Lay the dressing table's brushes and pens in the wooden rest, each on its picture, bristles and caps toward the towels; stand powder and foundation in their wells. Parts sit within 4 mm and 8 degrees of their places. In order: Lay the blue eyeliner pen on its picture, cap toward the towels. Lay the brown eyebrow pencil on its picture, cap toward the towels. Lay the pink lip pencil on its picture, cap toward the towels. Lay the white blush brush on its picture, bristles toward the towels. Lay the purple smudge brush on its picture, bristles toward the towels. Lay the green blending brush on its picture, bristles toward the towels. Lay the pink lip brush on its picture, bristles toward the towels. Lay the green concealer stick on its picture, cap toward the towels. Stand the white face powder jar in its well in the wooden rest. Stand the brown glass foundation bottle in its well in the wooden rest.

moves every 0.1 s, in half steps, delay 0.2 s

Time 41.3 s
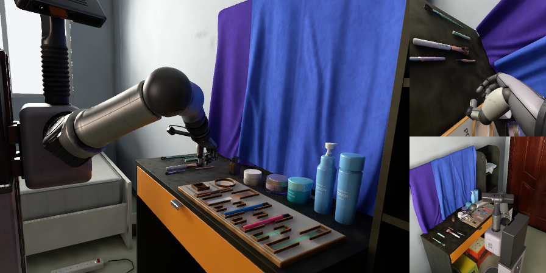C510 R498565473500600498541502591009t514524591i515554591m506537562r492534555e482502378

R438520635503396503500
R447526610503414503500
R459528579503438503500
R473526549503462501500
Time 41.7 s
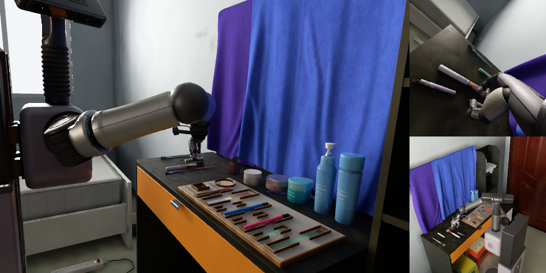C510 R487567498501600498476502597009t514524591i515554591m506537562r492534555e490509401

R486520525503480501500
R495512508
R499506503
hold
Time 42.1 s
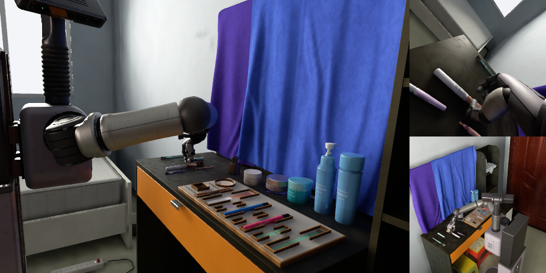C510 R483572507500600500454500589009t514524591i515554591m506537562r492534555e492516414

hold
hold
R497508499t500497500i500503500
R497518499
R497528499
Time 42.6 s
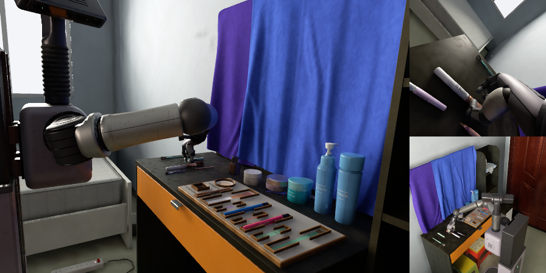C510 R483572507500600500453500588009t514524591i515554591m506537562r492534555e492517414

R498528501
R498522501
R498514501
hold
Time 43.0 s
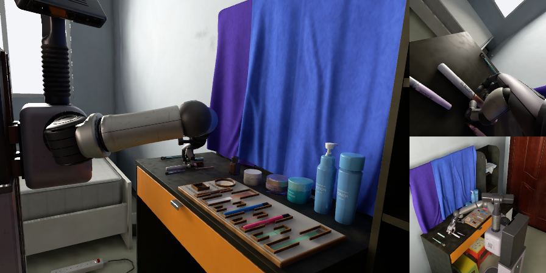C510 R483577506500600500453500588013t514522591i515557592m506537563r492534555e492519414

R498502501
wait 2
Rt500505500i500496501
hold
Ri500495500
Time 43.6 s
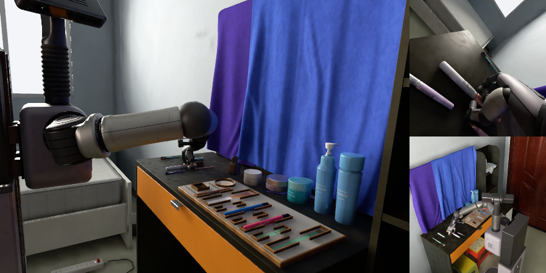C510 R483578507500600500453500589013t514522591i515557591m506537563r492534555e492520415

Ri501495500
Rt500497500i500495500
Ri500495501
Rt500500499i500499499
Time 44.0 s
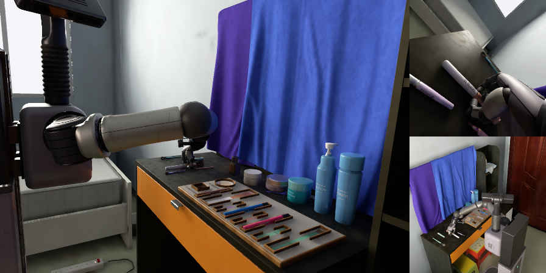C510 R483578507500600500453500588006t514526591i515551591m506537562r492534555e492520415

Rt501505498i500499499m500500498r500500498
R500494500m500500497
R498480501t501505498i501498499r500500497e500498500
R499464498t500504499i500497499m500500497e500492494
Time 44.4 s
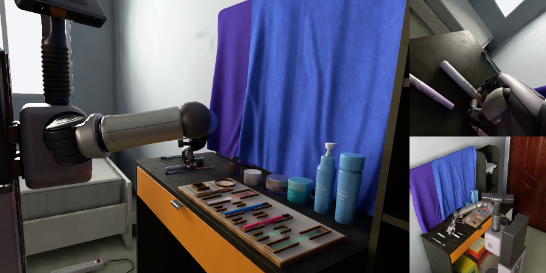C510 R483578507500600500453500588006t514524590i515549591m506537562r492534555e492520415

R502454493r500500498
R510450477i500496499m500500497r500500498
R522452455r500500498
R538458424
